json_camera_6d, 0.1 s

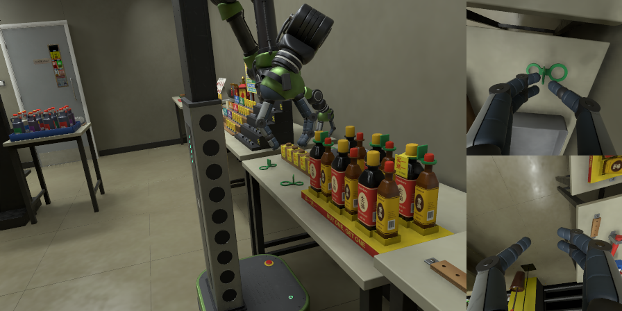R 116 -31 678, 13 99 8, 99 -13 6, 42, tips 0 -30 145, 12 29 147, -12 29 146. L 507 -103 1766, 10 95 29, 96 -17 22, 12, tips 0 15 145, 12 -14 147, -12 -14 147. Base. Camera 536, -10 -95 -29
{"right": {"position": [0.116, -0.031, 0.678], "rotation": [-0.072, -0.069, 0.995, 0.989, -0.135, 0.062], "gripper": 0.042, "thumb": [0.000, -0.030, 0.145], "index": [0.012, 0.029, 0.147], "middle": [-0.012, 0.029, 0.146]}, "left": {"position": [0.507, -0.103, 1.766], "rotation": [-0.262, -0.252, 0.932, 0.960, -0.167, 0.225], "gripper": 0.012, "thumb": [0.000, 0.015, 0.145], "index": [0.012, -0.014, 0.147], "middle": [-0.012, -0.014, 0.147]}, "base": [0.000, 0.000, 0.000]}

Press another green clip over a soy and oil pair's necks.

{"right": {"position": [0.116, -0.030, 0.678], "rotation": [-0.071, -0.068, 0.995, 0.989, -0.135, 0.062], "gripper": 0.042, "thumb": [0.000, -0.029, 0.145], "index": [0.012, 0.029, 0.147], "middle": [-0.012, 0.029, 0.146]}, "left": {"position": [0.508, -0.098, 1.766], "rotation": [-0.262, -0.251, 0.932, 0.960, -0.167, 0.225], "gripper": 0.012, "thumb": [0.000, 0.015, 0.145], "index": [0.012, -0.014, 0.147], "middle": [-0.012, -0.015, 0.147]}, "base": [0.000, 0.000, 0.000]}
